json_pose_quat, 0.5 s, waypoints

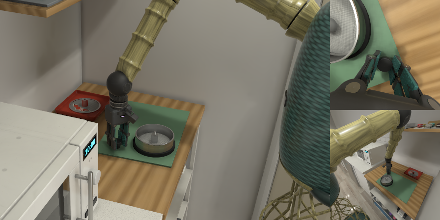R 729 -79 41, 0 1 -100, 62 78 1, 33. Base. Camera 311 1070 860, 19 -85 -48, -96 -26 8
{"arm": {"position": [0.729, -0.079, 0.041], "rotation": [0.001, 0.329, 0.944, 0.003], "gripper": 0.033}, "base": [0.000, 0.000, 0.000]}

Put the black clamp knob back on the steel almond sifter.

{"arm": {"position": [0.692, -0.101, 0.115], "rotation": [0.000, 0.268, 0.964, 0.003], "gripper": 0.000}}
